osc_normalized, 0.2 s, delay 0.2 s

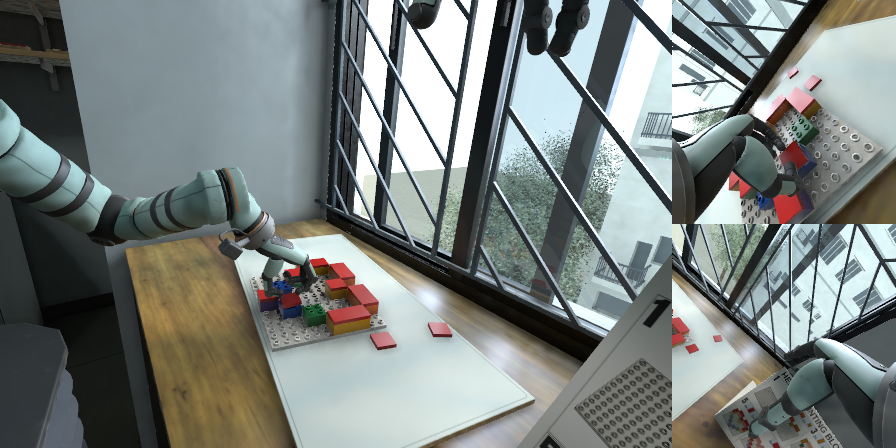R 470 -170 402, 0 0 -100, 100 0 0, 81, tips 13 -10 103, 18 89 104, 3 90 105. L 481 156 48, 0 1 -100, -99 12 0, 10, tips 14 -22 90, 15 -54 91, 5 -36 62. Camera 296 -316 356, 47 82 -33, 88 -48 5

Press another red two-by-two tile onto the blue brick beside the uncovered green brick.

[0.000, 0.000, 0.000, 0.000, 0.000, 0.000, -1.00, 0.000, 0.000, 0.000, 0.000, 0.000, 0.000, 0.000, 0.000, 0.000, 0.000, 0.001, -0.007, 0.000, 0.000, 0.000, 0.82, 0.001, -0.002, 0.001, -0.002, 0.008, 0.000, 0.000, 0.000, 0.000]
